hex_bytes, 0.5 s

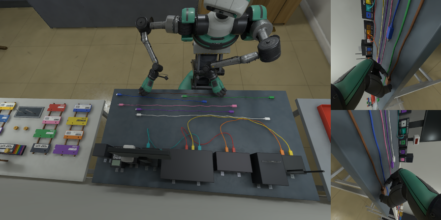R -250 927 576, -70 71 5, -7 0 -100, 14, tips 15 26 124, 15 68 126, 6 43 74, -10 40 66, -21 39 60. L 325 927 537, 69 72 -5, 7 0 100, 13, tips 14 -27 124, 15 -67 125, 6 -43 74, -10 -40 66, -21 -39 59. Base. Camera 939, -8 91 41, 100 8 0

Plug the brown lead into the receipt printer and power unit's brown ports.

800800800800800800FA47FE83E80080A7AA804800800800800800800800800800800800800800800800FFF7FE7C37FB80E8547FB800800800800800800800800800800800800
